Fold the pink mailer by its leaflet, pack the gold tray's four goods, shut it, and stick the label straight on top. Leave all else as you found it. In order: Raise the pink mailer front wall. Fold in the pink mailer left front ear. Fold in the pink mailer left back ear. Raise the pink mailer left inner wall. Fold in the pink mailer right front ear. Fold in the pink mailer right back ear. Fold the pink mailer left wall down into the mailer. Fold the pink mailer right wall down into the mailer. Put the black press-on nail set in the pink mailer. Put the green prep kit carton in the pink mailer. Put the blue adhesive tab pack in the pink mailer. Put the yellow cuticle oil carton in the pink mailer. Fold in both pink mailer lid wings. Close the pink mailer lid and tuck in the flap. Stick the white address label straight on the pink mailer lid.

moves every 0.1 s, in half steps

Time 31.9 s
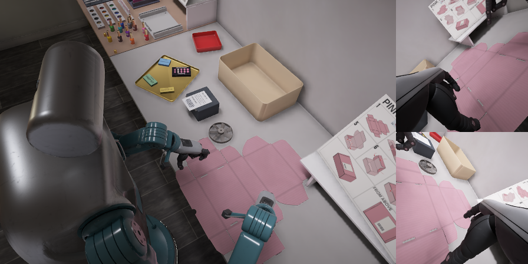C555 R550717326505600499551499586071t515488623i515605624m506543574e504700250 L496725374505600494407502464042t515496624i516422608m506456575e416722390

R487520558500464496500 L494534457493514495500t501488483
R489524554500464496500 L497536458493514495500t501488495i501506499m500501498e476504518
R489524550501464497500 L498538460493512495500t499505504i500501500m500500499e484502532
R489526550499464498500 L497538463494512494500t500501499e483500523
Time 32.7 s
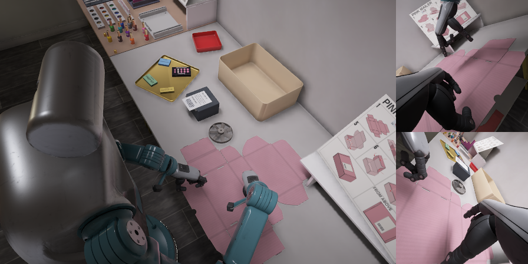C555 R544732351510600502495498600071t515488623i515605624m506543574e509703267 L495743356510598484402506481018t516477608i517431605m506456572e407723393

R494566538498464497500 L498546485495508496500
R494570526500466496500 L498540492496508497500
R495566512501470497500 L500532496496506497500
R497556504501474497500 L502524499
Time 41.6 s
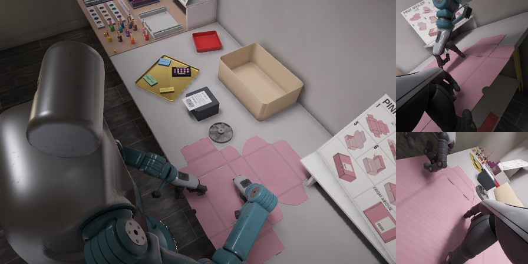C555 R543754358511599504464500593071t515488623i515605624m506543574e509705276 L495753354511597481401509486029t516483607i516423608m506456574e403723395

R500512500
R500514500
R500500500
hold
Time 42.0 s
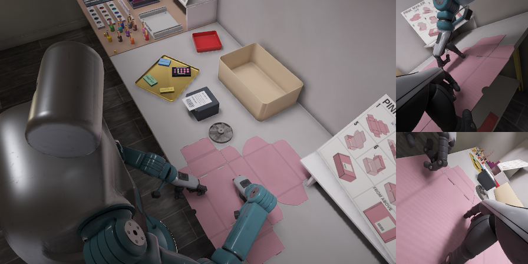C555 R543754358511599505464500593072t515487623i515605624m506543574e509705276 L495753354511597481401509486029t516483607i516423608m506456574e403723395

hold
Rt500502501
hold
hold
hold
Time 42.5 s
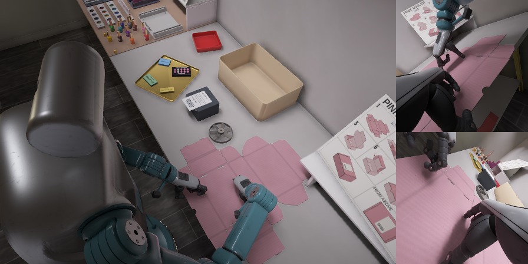C555 R543754358511599504464500593071t515488623i515606624m506543574e509705276 L495753354511597481401509486029t516483607i516423608m506456574e403723395

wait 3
Rt501501500
Ri501500499
hold
hold
Ri500498501
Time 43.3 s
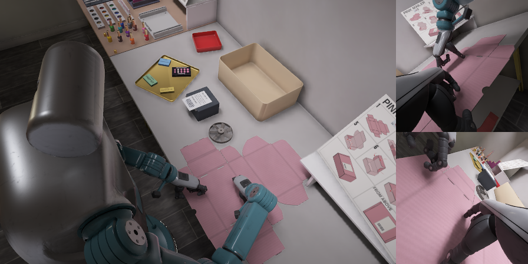C555 R543754358511599504464500593071t515488623i516606623m506543574e509705276 L495753354511597481401509486029t516483607i516423608m506456574e403723395

Ri500496502
Ri500493502
Ri500492502
Ri500492502
Rt500500499i500492502
Rt499500500i501491502
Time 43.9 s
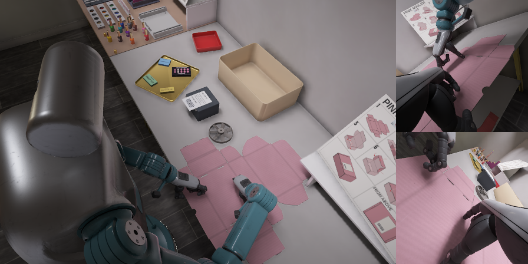C555 R543754358511599505464500593069t516488622i515600625m506543574e509705276 L495753354511597481401509486029t516483607i516423608m506456574e403723395

Ri501491502
Ri501491502
Ri500491502
Ri501492502
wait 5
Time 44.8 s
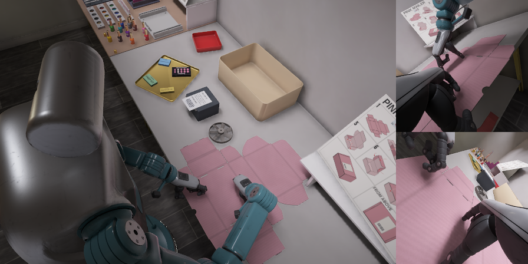C555 R543753358511599505464499593066t515488623i516596626m506543574e509705276 L495753354511597481401509486029t516483607i516423608m506456574e403723395

hold
Ri500494501
hold
Ri500495501
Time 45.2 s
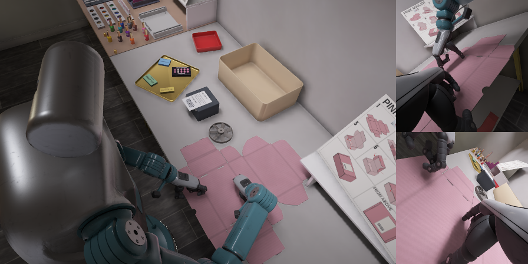C555 R543754358511599505464499593066t515488623i515596626m506543574e509705276 L495753354511597481401509486029t516483607i516423608m506456574e403723395

Ri501495501
hold
R502508495i501495501 L500504500
R502516495 L497516499
R503524494i501495501 L496526500
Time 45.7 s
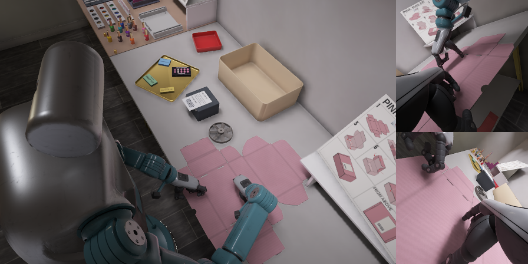C555 R543754358511599506464498593067t515488623i516597626m506543574e509705276 L495755354511597481401509486029t516483607i516423608m506456574e402723395

R503532494i501495501 L496530500
R502536495i501495501 L498524501
R502536492 L500514500
R502536492t501500501
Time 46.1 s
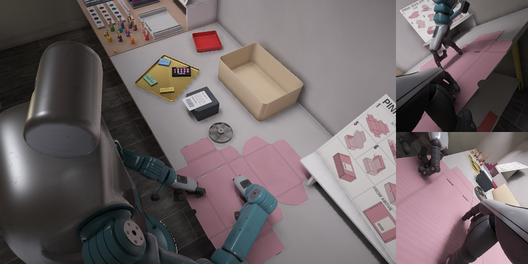C555 R543754358511599507464497593067t515487622i516597626m506543574e509705276 L494759353512597481401510486029t516483607i516422607m506456574e401722395

hold
L501506502
Ri500496501
Rt501500500 Li499500502
hold
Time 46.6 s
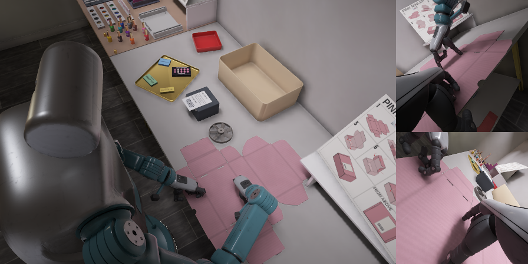C555 R543754358511599508463497593067t515488623i516597626m506543574e509705276 L494759353512597481401510486029t516483607i516422607m506456574e400722395

L504506503
Rt502500500i501496500 L514508508
Ri501497500 L523506512
L521496513
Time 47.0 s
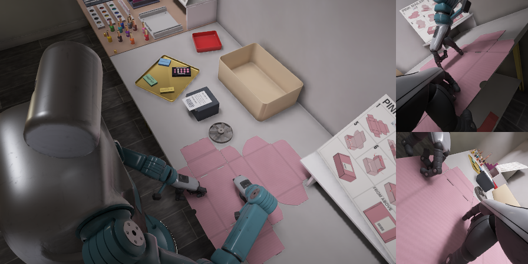C555 R543754358511599507463497593068t514487623i515597626m506543574e509705276 L495758354512597481401510486028t516483607i516425607m506456574e402722396

L515488510500500500500i499497502
Rt502501500i500496501 L513478507501498497500
Ri500495501 L512472505502498495500i500500499
Rt502502500i500494501 L512470505502498492500
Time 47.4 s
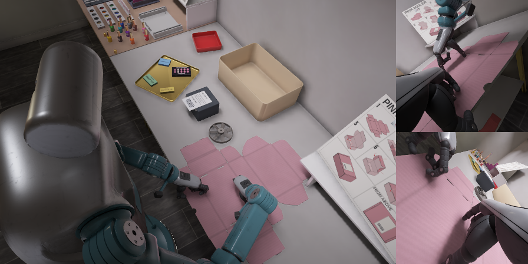C555 R543754358511599507463497593068t515487622i515598625m506543574e509705276 L497755355514597481402511485031t517486608i516423609m506456574e403723396

Ri501493502 L514466508504498491500t499497498
Rt503503501 L520460512508498489500
Rt503504501i501492502 L527454512511498487500t499496497
Rt503505502i502492502 L537454516513498490500
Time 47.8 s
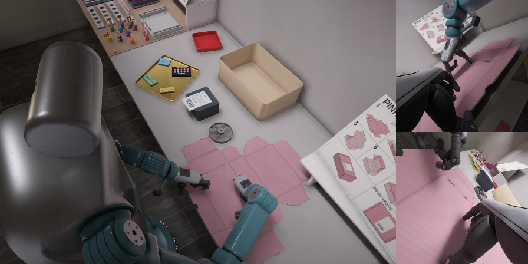C555 R543754358511599507463498593068t515487622i515598626m506543574e509705276 L500747357521597487403519485031t517485608i516423608m506456574e404723395

Rt503506502 L546462520514498497500e549498502
Rt503507502 L553474525514500504500t499497498
Rt503506501 L557486528513500507500
Rt503505500 L558500530509500509500
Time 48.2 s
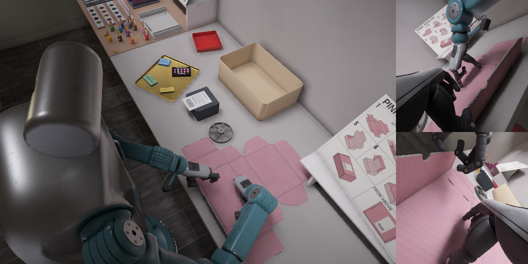C555 R543754358512599507464498593068t515488623i515598626m506543574e509705276 L507741361521598495403520486028t516482606i516423608m506456574e415722395

L555508529505500509500t498499499
Ri502492501 L552512528502500508500
Rt503504501 L547516526501500506500t498500499
Ri502492502 L530512517t499501500
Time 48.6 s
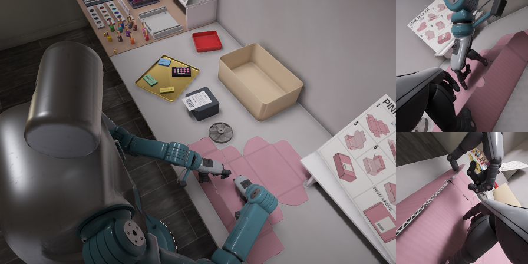C555 R543754358512599506464498593068t516488622i515600625m506543574e509705276 L518743367515599498402514487027t516481606i516423608m506456574e424719396

L513506511
Ri502491502 L506502506t499502500
hold
hold
hold
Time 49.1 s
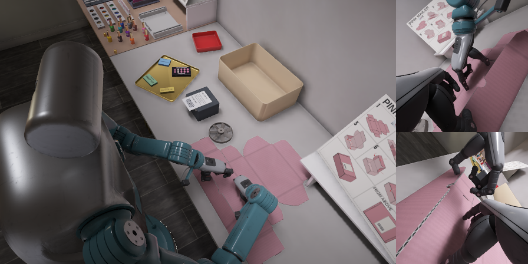C555 R543754358512599506464498593068t516488622i515599625m506543574e509705276 L519743368515599498402514487029t516483607i516423608m506456574e425719396

Rt502504500 Lt499501500
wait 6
Rt501504501
hold
Rt502504501
hold
Ri503491502
hold
hold
hold
hold
Ri502491502
hold
Rt502504501
hold
hold
hold
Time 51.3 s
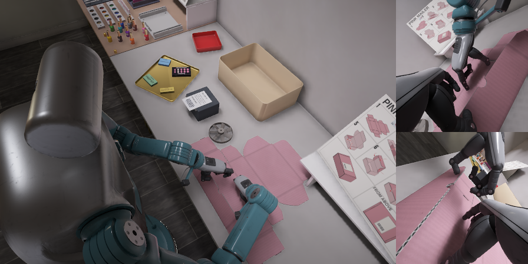C555 R543754358512599506464498593068t516488622i516599625m506543574e509705276 L519743368515599499402514487029t516484607i516423608m506456574e425719396

Rt503504501
hold
hold
hold
hold
hold
hold
Ri501491502
Rt503504500
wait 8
Lt500500499
hold
hold
hold
Lt499501500
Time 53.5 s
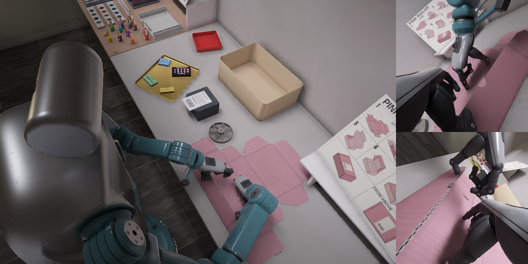C555 R543754358512599506463498593068t516488621i515599625m506543574e509705276 L519743368515599499402514487029t516484607i516423608m506456574e425719397

hold
hold
hold
Ri502490502
hold
hold
hold
hold
Rt503505501
hold
hold
hold
hold
Lt499500500
hold
hold
hold
hold
hold
hold
hold
hold
hold
Rt503504501
hold
hold
hold
Ri502491502
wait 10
L477504499499506494500
L451506498498512485500
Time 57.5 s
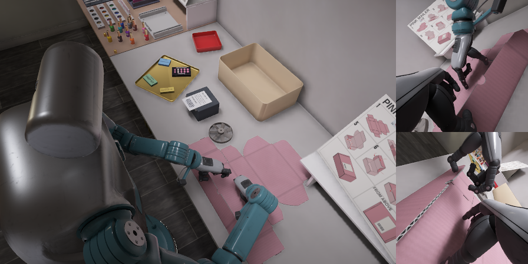C555 R543754358512599506464498593068t516488622i516599626m506543574e509705276 L517744368516599498402516488029t516484607i516423608m506456574e423720397

Rt503504501 L430510507496520481500
L421514519496526484500t500499500e402496578
L426520537497530490500
L440526548500532496500t501500500
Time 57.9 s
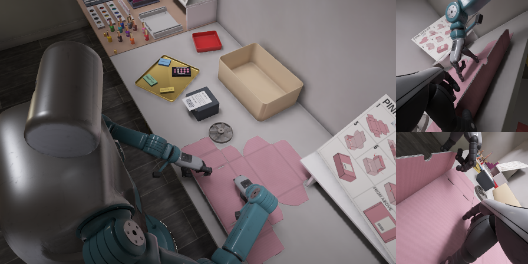C555 R543754358512599507464498593068t516488622i516599626m506543574e509705276 L500747373526596492404527508028t516483607i516423608m506456574e403719412

L462528551499530498500
L483526548498530501500
L509514541501532502500
L532500533502534503500
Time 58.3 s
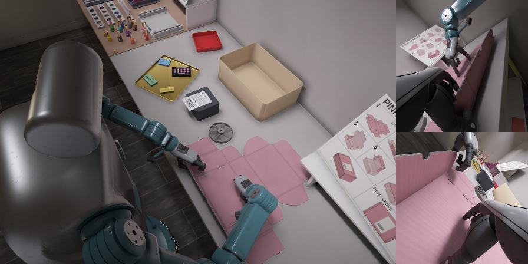C555 R543754358512599507464498593068t516488622i516599626m506543574e509705276 L498750382524596487409527531029t516484607i516423608m506456574e400710431

L549492518503534505500
L558488505504534507500
L558486486506534506500t499500500
L555490471506534506500
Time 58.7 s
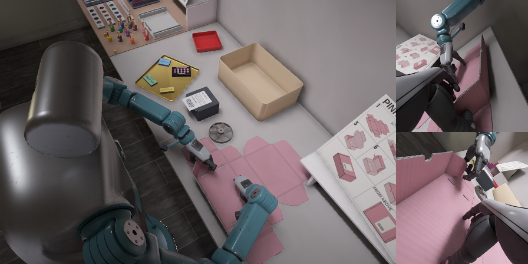C555 R543754358512599506464498593068t516488622i516599626m506543574e509705276 L509748381517598485418522554029t516484607i516423608m506456574e418701440

L547496460506532506500
L537498452506532506500
L527504446506532503500t499499500
L516510443506530503500
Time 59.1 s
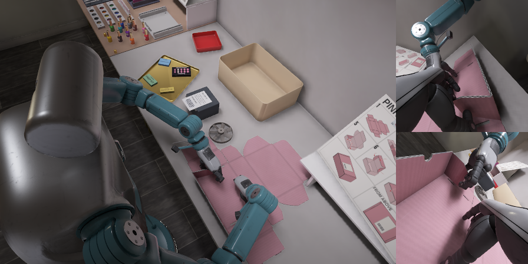C555 R543754358512599506464498593068t516488622i516599626m506543574e509705276 L515748371510599487433516572029t515484607i516423608m506456574e435697436

L505514442505528502500t500499499
L495516446504526503500
L486518451503522501500
L483516461502516499500
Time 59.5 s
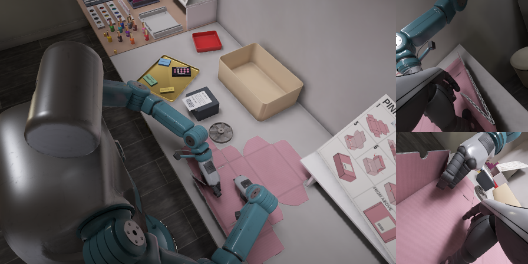C555 R543754358512599506464498593068t516488622i516599626m506543574e509705276 L513751360508599489447514584028t516483606i516423608m506456574e443697430

L488502500500504500500
L500484541501494502500
L503476579502486503500e477474549
L501478596502480503500
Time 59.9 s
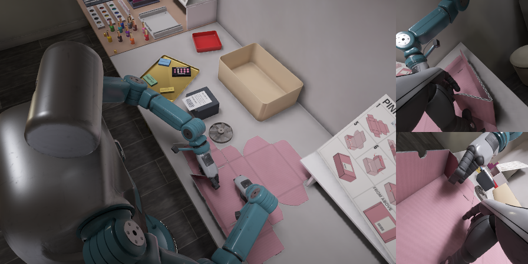C555 R543754358512599506464498593068t516488622i516599626m506543574e509705276 L512747370507599490442512581028t516483606i516423608m506456574e440695435

L505490603505476502500t500501500
L515504601506472499500
L538514593507470496500
L559522584510468494500
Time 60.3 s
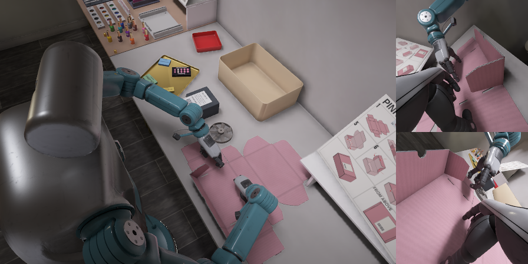C555 R543754358512599507464498593068t516488622i516599626m506543574e509705276 L517748391510599497427510567029t516483607i516423608m506456574e433692442

L570524580512466493500
Ri501492502 L568524577512468493500
L556524563512472493500
L541528544509478495500
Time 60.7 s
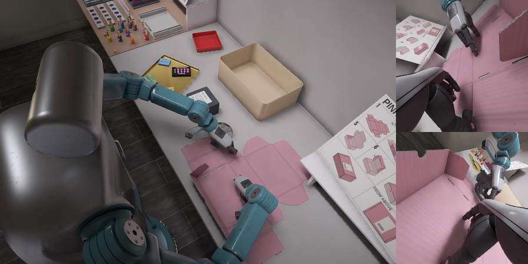C555 R543754358512599506464498593068t516488622i515599626m506543574e509705276 L529753406514599508414508550029t516483607i516423608m506456574e436693439

Ri501492501 L525532525505488497500
Ri501493501 L514532513
L506522503
hold
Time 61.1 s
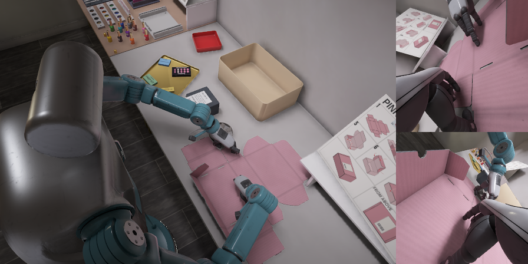C555 R543754358512599506463498593068t516488622i515599625m506543574e509705276 L532758409515598510413508548029t516483607i516423608m506456574e438694437

Ri502493502
Ri502492502
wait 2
L504504503
L506506503
Ri502491502 Lt501501500
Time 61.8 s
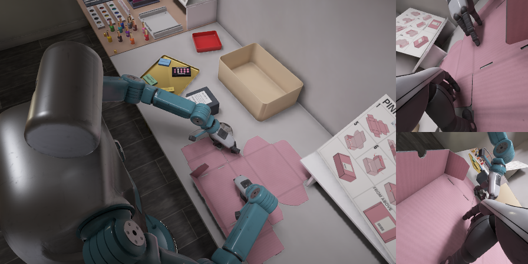C555 R543754358512599506464498593068t516488622i515599625m506543574e509705276 L532758409515598510413508548029t516483607i516423608m506456574e438694436

hold
hold
hold
hold
hold
hold
hold
hold
Lt500501500
hold
hold
hold
hold
hold
hold
hold
Lt499500500
hold
hold
hold
hold
hold
hold
hold
hold
Lt500500501
hold
hold
hold
Lt500501500
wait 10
Lt501500500
hold
hold
hold
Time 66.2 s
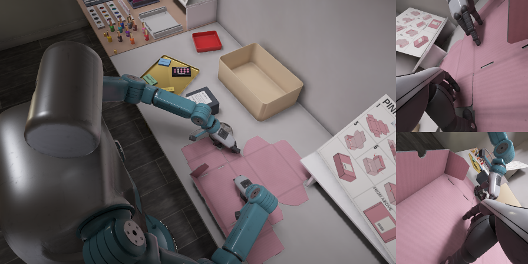C555 R543754358512599506464498593068t516488622i515599625m506543574e509705276 L532758409515598510413508548029t516483607i516423608m506456574e438694436

L504506495
L508506489
L510504485
L509504488
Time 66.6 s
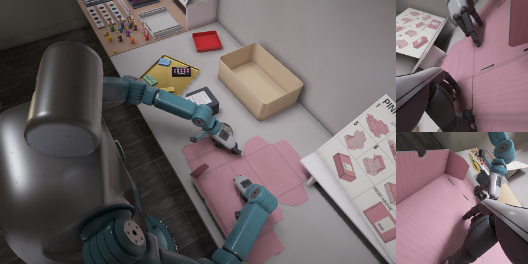C555 R543754358512599506464498593068t516488622i515599625m506543574e509705276 L533758407515598510413508548029t516484607i516423608m506456574e439694435

hold
Ri502491502 L506504494t500499500
L506496494
L507484492t501498499
L507476492
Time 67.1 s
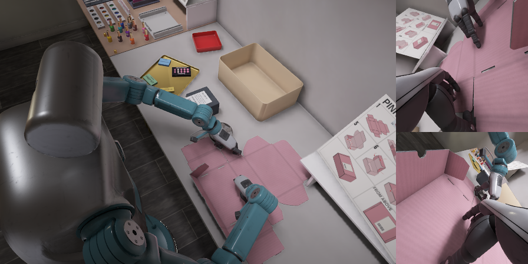C555 R543754358512599506464498593068t516488622i516599626m506543574e509705276 L533756407514598510413508548031t515485608i516423608m506456574e440694435

L509474491
L512470484498502497500t502497498
L515462478497502495500
L521458468494502494500
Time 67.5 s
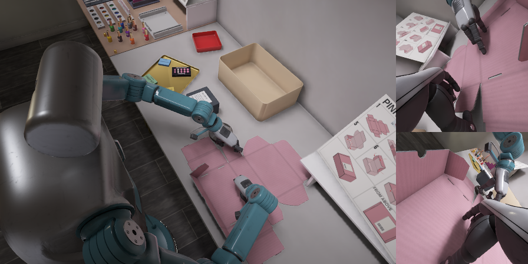C555 R543754358512599506464498593068t516488622i515599626m506543574e509705276 L534751406516598510413509548030t515485607i516423608m506456574e440693437

L527460458493502492500t503497498e515492494
L531470448492500491500
L533484445495500491500t502497498
L535502448497500495500
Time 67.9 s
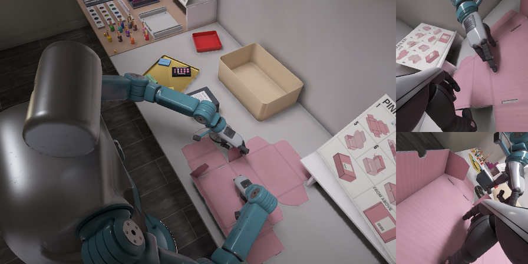C555 R543754358512599507464498593068t516488622i515599626m506543574e509705276 L539740396522597506414517549026t517481606i516423608m506456574e443691435

L538516453t501500500
L541528459501500502500t500502500
L542526460503500505500t500502501
L539534467505498509500t499503501
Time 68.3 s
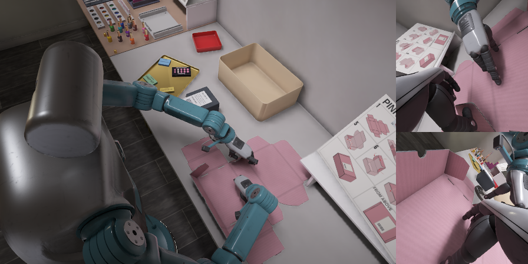C555 R543754358512599506464498593068t516488622i515599626m506543574e509705276 L547745387521598507414515549027t518481606i516423608m506456574e452692425

L535542473506498510500
L528546480505498509500t499502500
L518546483504498507500
L509530491
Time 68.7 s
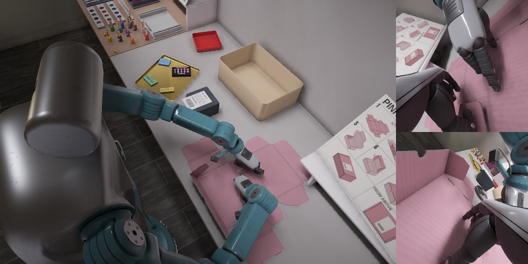C555 R543754358512599506464498593068t516488622i515599626m506543574e509705276 L552754382514598510413507548029t516484607i516423608m506456574e460691413

Ri502492502 L503512498
hold
Lt499501500
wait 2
Ri502493501
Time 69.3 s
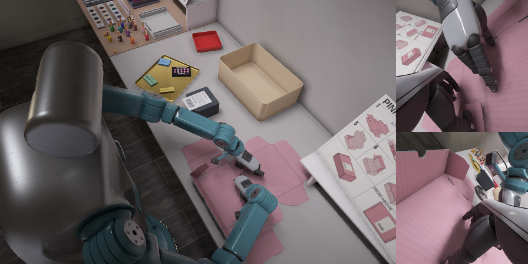C555 R543754358512599506464498593068t516488622i516599626m506543574e509705276 L552755382514598511412507548030t515484607i516423608m506456574e460691412

L501502502498502501500
L485492506495510503500
L464478513490520506500
L449470519484528509500t501500500
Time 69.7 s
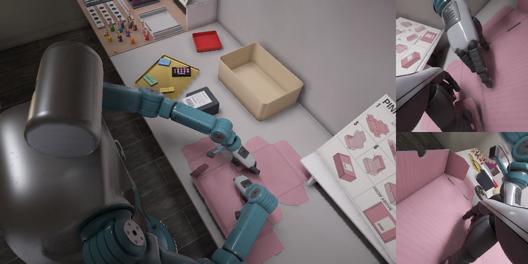C555 R543754358512599506464498593068t516488622i516600625m506543574e509705276 L548752383512599506416507554030t515484607i516423608m506456574e457691417

Ri502492502 L443468521483530510500
Ri502491502 L433472528486524508500
Ri502490502 L423482538491516508500e442498572
L415494550496510505500t500499500
